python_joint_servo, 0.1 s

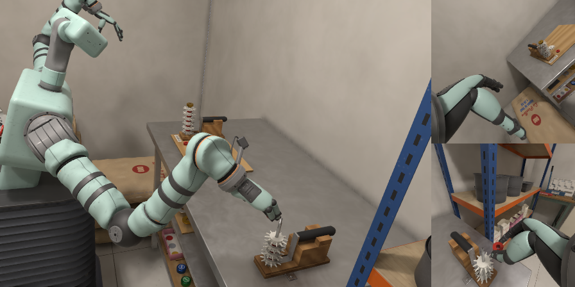R joints 48 54 41 93 61 -121 101, 557 -616 188, 61 15 -78, 24 -97 0, 9, tips 13 24 105, 13 54 106, 6 37 56. L joints -61 95 133 100 158 -133 67, 330 453 374, 0 0 -100, -100 0 0, 81, tips 13 10 103, 18 -89 104, 3 -89 105. Torso joints 117. Base. Camera 175 -1086 619, 39 82 -43, 92 -38 11
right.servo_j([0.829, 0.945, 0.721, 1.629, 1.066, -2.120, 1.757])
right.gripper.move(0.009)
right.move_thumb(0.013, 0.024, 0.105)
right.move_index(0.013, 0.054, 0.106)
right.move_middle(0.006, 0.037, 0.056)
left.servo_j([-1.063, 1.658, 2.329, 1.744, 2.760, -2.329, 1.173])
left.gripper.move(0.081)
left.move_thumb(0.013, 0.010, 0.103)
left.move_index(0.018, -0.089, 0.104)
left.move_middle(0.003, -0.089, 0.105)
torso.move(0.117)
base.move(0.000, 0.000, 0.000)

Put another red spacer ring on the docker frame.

right.servo_j([0.836, 0.946, 0.710, 1.618, 1.056, -2.109, 1.755])
right.gripper.move(0.000)
right.move_thumb(0.014, 0.028, 0.104)
right.move_index(0.013, 0.049, 0.104)
right.move_middle(0.005, 0.037, 0.055)
